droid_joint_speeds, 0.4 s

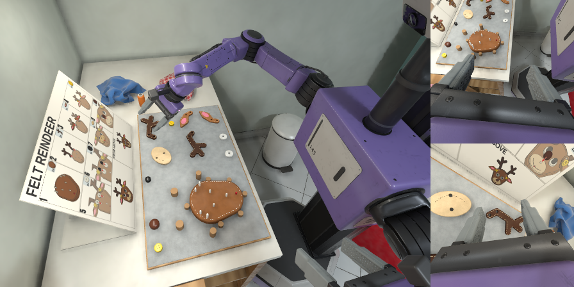R joints 108 57 81 104 47 80 -20, 628 -257 114, 64 -2 -77, 58 -65 50, 64. L joints 148 110 74 133 111 103 -79, 303 254 239, 17 -82 -55, -98 -9 -18, 94. Torso joints 582. Base. Camera 539 332 661, -15 -63 -76, -98 17 6

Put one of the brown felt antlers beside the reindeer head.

[-0.03, -0.24, 0.02, -0.37, 0.05, 0.43, 0.89, 0.41, 0.00, 0.00, 0.00, 0.00, 0.00, 0.00, 0.00, 0.00, 0.000, 0.000, 0.000, 0.000]
